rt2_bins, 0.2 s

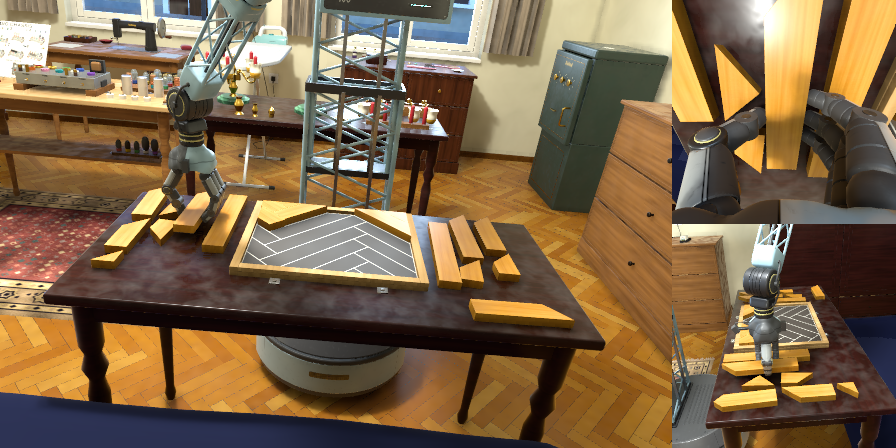R 455 -397 43, 0 0 -100, -1 100 0, 47, tips 0 -34 175, 30 36 178, 0 36 178, -30 36 177. Camera 1653 -26 612, -90 0 -43, -4 100 8

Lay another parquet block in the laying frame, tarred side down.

0 128 141 150 125 128 120 202 128 128 128 128 128 128 128 128 128 128 128 128
